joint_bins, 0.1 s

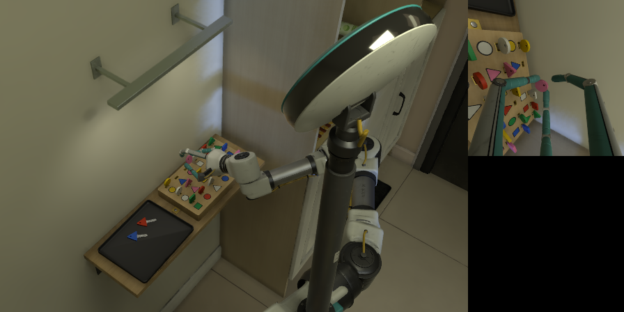R joints 100 54 -104 125 29 -60 113, 721 -139 127, 84 15 -52, 53 -43 73, 31, tips 0 -22 199, 18 10 199, -20 12 199. Torso joints 298. Base. Camera -318 538 1514, 51 -43 -74, -62 -78 3

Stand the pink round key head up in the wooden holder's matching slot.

108 132 140 121 107 146 163 41 128 128 128 128 128 128 128 128 128 128 128 128 128
